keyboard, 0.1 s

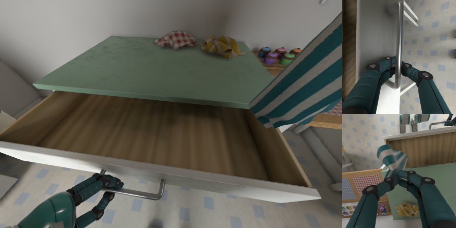R 220 -42 173, 2 100 0, -98 2 21, 0, tips 0 -6 144, 12 6 144, -12 5 146. L -142 333 51, 44 69 58, -11 68 -73, 0, tips 0 3 144, 12 -4 146, -12 -2 144. Base. Head 9 49. Camera 1043, 0 75 66, 100 0 0

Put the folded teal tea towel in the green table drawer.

L> thumb 0 13 8 index 0 -12 7 middle 0 -7 3
